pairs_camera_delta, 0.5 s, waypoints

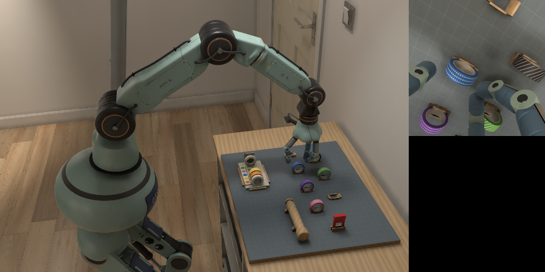R 342 74 1612, 5 83 56, 99 -11 8, 34, tips 0 -58 147, 7 4 146, -8 4 147. Base. Camera 1041, -6 -83 -55

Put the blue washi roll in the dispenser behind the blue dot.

position x=+3 y=+28 z=+17 rotation rx=+0.0 ry=+0.1 rz=-0.1 grip=-1 thumb thumb_x=+0 thumb_y=+0 thumb_z=+0 index index_x=+0 index_y=+0 index_z=+0 middle middle_x=+1 middle_y=+0 middle_z=+0 | base forward=+0 left=+0 turn_left=+0.0
